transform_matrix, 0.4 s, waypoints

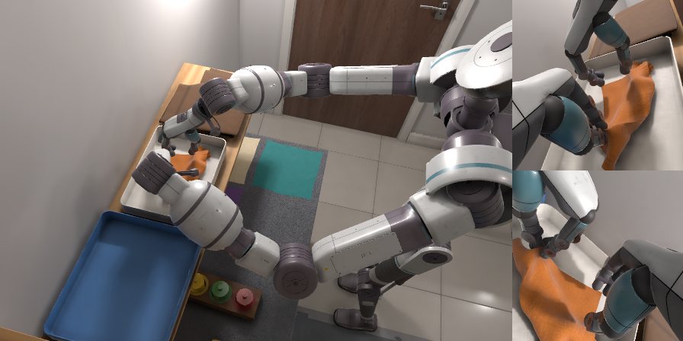R 808 97 396, 1 1 -100, 97 24 1, 40, tips 21 28 153, 30 88 155, 6 88 155. L 814 227 401, 1 -1 -100, -49 87 -2, 0, tips 21 -47 153, 30 -63 154, 6 -60 154. Base. Camera 420 898 1522, 10 -57 -82, -97 -23 4
right matrix: -0.235 0.972 0.014 0.808 0.972 0.235 0.006 0.097 0.003 0.015 -1.000 0.396; gripper: 0.040; thumb: 0.021 0.028 0.153; index: 0.030 0.088 0.155; middle: 0.006 0.088 0.155
left matrix: -0.869 -0.494 0.010 0.814 -0.494 0.869 -0.015 0.227 -0.001 -0.018 -1.000 0.401; gripper: 0.000; thumb: 0.021 -0.047 0.153; index: 0.030 -0.063 0.154; middle: 0.006 -0.060 0.154
base: 0.000 0.000 0.000

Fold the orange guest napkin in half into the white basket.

right matrix: -0.235 0.972 0.015 0.810 0.972 0.235 0.006 0.098 0.002 0.016 -1.000 0.394
left matrix: -0.869 -0.494 0.010 0.814 -0.494 0.869 -0.015 0.226 -0.001 -0.018 -1.000 0.401; thumb: 0.025 -0.078 0.140; index: 0.029 -0.044 0.146; middle: 0.007 -0.050 0.149
